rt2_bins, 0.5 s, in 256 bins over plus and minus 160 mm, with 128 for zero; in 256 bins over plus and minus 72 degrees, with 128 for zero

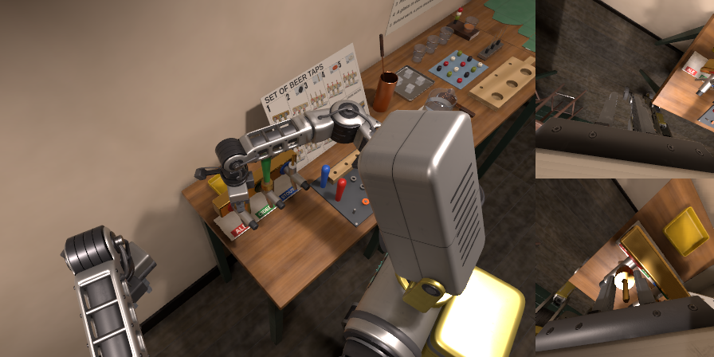R 505 -29 186, 0 0 -100, 74 -67 0, 31. L 459 315 353, 0 0 -100, 0 -100 0, 26. Base. Camera 119 333 1052, 35 -45 -82, -81 -59 -3

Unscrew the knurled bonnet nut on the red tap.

0 128 128 128 128 128 129 157 128 128 128 128 128 128 194 128 128 128
